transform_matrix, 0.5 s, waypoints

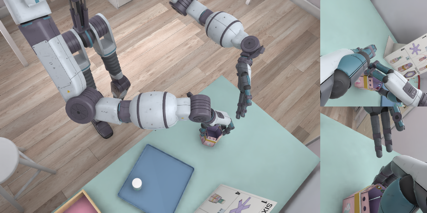R 727 120 876, 13 -13 -98, 49 87 -5, 72, tips 22 10 153, 30 102 154, 6 102 155. L 663 239 982, -12 -99 -4, -76 6 65, 35, tips 72 -128 92, 38 -177 120, 6 -190 126. Base. Camera 853 -400 1932, -31 35 -88, 68 73 6
right matrix: -0.864 0.487 0.125 0.727 0.473 0.872 -0.125 0.120 -0.170 -0.049 -0.984 0.876; gripper: 0.072; thumb: 0.022 0.010 0.153; index: 0.030 0.102 0.154; middle: 0.006 0.102 0.155
left matrix: 0.637 -0.761 -0.119 0.663 -0.111 0.062 -0.992 0.239 0.762 0.645 -0.045 0.982; gripper: 0.035; thumb: 0.072 -0.128 0.092; index: 0.038 -0.177 0.120; middle: 0.006 -0.190 0.126
base: 0.000 0.000 0.000

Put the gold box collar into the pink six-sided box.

right matrix: -0.864 0.487 0.126 0.727 0.473 0.872 -0.125 0.120 -0.171 -0.049 -0.984 0.866; gripper: 0.056; thumb: 0.023 0.030 0.152; index: 0.030 0.091 0.154; middle: 0.006 0.097 0.153
left matrix: 0.644 -0.756 -0.115 0.663 -0.105 0.061 -0.993 0.239 0.758 0.651 -0.040 0.982
